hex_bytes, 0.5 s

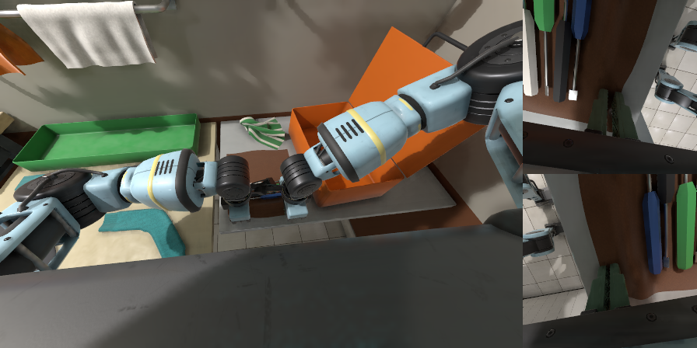R 83 517 200, 1 100 2, -15 -2 99, 4. L -58 517 191, 0 100 0, 13 0 -99, 8. Base. Head -6 57. Camera 1311, 0 84 54, 100 0 0

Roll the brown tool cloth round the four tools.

7FB8067F4800800800FFF800800800800800800F21800800800800800
